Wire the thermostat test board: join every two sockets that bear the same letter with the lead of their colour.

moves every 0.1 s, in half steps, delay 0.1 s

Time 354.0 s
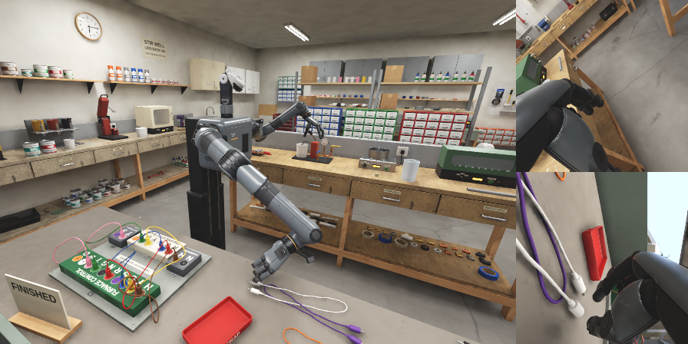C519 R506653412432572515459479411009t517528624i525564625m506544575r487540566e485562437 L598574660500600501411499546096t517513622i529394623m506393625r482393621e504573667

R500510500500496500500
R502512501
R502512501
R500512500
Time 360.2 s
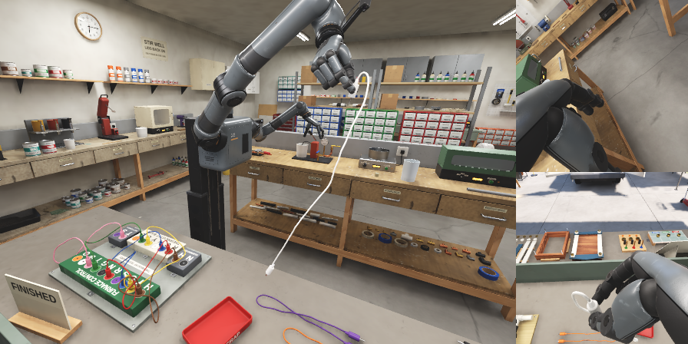C519 R555500385549582469430516430001t517534623i525559625m506545563r486543556e480502452 L598574660500600501411499546096t517513622i529394623m506393625r482393621e504573667

hold
hold
hold
hold
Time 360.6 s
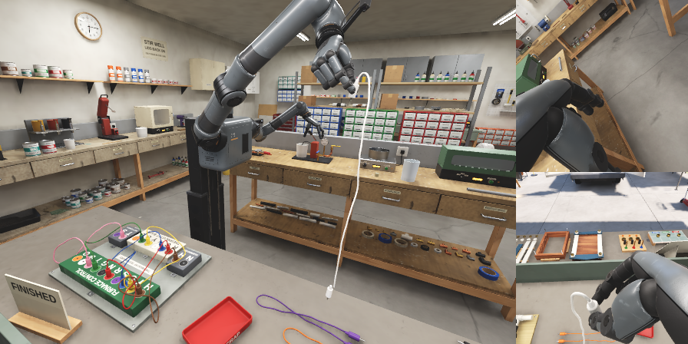C519 R555500385549582469430516430001t517534623i525559625m506545563r486543556e480502452 L598574660500600501411499546096t517513622i529394623m506393625r482393621e504573667

hold
Rt501508498
hold
hold
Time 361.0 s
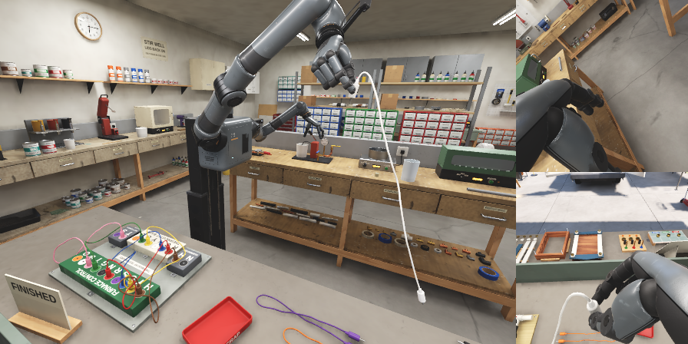C519 R555500385549582470430516430001t517534623i525559625m506545563r486543556e480502452 L598574660500600501411499546096t517513622i529394623m506393625r482393621e504573667

hold
hold
hold
hold
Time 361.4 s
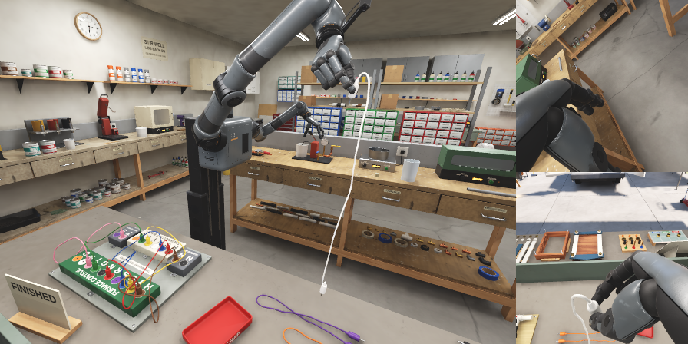C519 R555500385549582470430516430001t516534623i525558625m506545563r486543556e480502452 L598574660500600501411499546096t517513622i529394623m506393625r482393621e504573667

hold
hold
hold
hold
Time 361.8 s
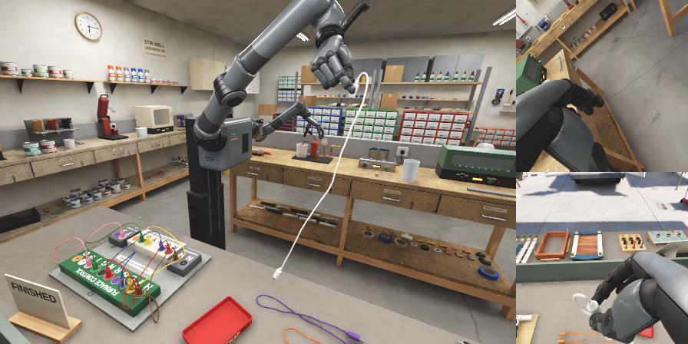C519 R555500385549582470430516430001t516534623i525558625m506545563r486543556e480502452 L598574660500600501411499546096t517513622i529394623m506393625r482393621e504573667

hold
hold
hold
hold
